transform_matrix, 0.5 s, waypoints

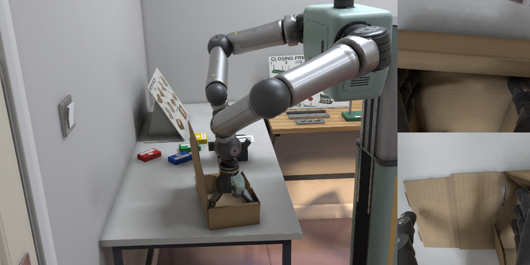R 428 -114 845, 0 -6 -100, -5 100 -6, 126, tips 0 -75 145, 23 75 146, 0 74 146, -23 74 147. L 449 130 819, 0 -4 -100, 100 4 -1, 121, tips 0 70 145, 23 -69 146, 0 -69 147, -23 -69 147. Base. Camera 657 1471 1598, -8 -94 -34, -99 11 -6
right matrix: -0.999 -0.052 -0.001 0.428 -0.052 0.997 -0.058 -0.114 0.004 -0.058 -0.998 0.845; gripper: 0.126; thumb: 0.000 -0.075 0.145; index: 0.023 0.075 0.146; middle: 0.000 0.074 0.146; ring: -0.023 0.074 0.147
left matrix: -0.038 0.999 -0.004 0.449 0.999 0.038 -0.035 0.130 -0.035 -0.006 -0.999 0.819; gripper: 0.121; thumb: 0.000 0.070 0.145; index: 0.023 -0.069 0.146; middle: 0.000 -0.069 0.147; ring: -0.023 -0.069 0.147
base: 0.000 0.000 0.000

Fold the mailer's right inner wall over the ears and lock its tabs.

right matrix: -0.964 -0.265 0.039 0.462 -0.267 0.956 -0.121 -0.234 -0.005 -0.127 -0.992 0.858; thumb: 0.000 -0.076 0.145
left matrix: -0.045 0.999 0.007 0.449 0.998 0.045 -0.047 0.131 -0.047 0.005 -0.999 0.808; gripper: 0.126; thumb: 0.000 0.076 0.143; index: 0.023 -0.067 0.148; ring: -0.023 -0.068 0.147
base: 0.000 0.000 0.001
